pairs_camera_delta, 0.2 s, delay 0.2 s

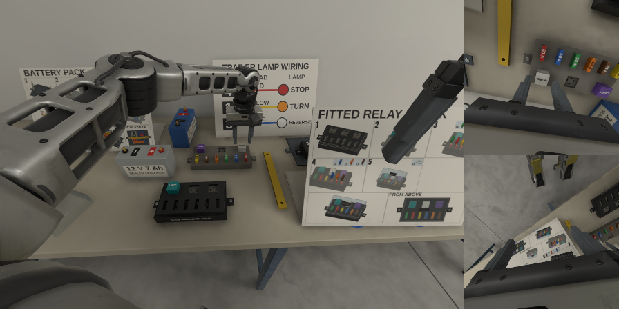R 231 9 168, 0 73 68, -94 -24 25, 110. L 37 -52 611, 0 74 67, -100 3 -3, 40. Base. Camera 447, 0 -73 -68

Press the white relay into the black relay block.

R: position x=+0 y=+0 z=+0 | L: position x=-1 y=+5 z=+6 rotation rx=+0.4 ry=-0.1 rz=-0.1 | base forward=+0 left=+0 turn_left=+0.0
